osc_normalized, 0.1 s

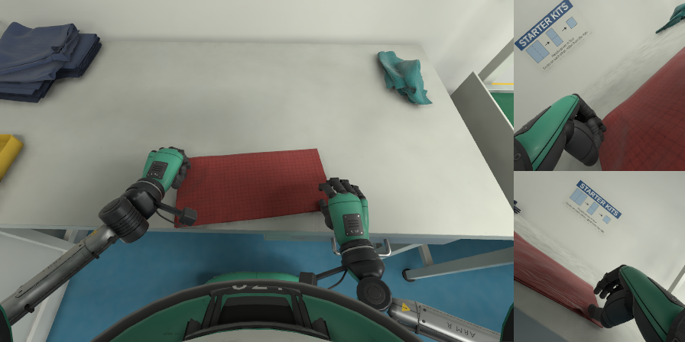R 332 -158 806, 69 6 -72, 72 5 70, 20, tips 18 29 124, 21 65 125, 4 64 126, -13 65 122, -27 67 109. L 418 178 794, 47 -9 -88, -86 16 -48, 0, tips 21 -44 80, 17 -48 125, 6 -43 74, -10 -40 66, -23 -39 60. Base. Head 0 54. Camera 114 0 1303, 50 0 -87, 0 -100 0

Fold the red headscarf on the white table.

[-0.001, -0.037, 0.001, 0.000, 0.000, 0.000, 0.37, -0.007, -0.004, -0.001, 0.000, 0.000, 0.000, 0.000, 0.000, 0.000, 0.000, 0.000, 0.000, 0.000, 0.000, 0.000, 0.017, -0.045, -0.002, 0.002, -0.003, -0.017, 1.00, 0.000, 0.000, 0.000, 0.000, 0.000, 0.000, 0.000, 0.000, 0.000, 0.000, 0.000, 0.000, 0.000, 0.000, 0.000, 0.000, 0.000, 0.000, 0.000, 0.000]
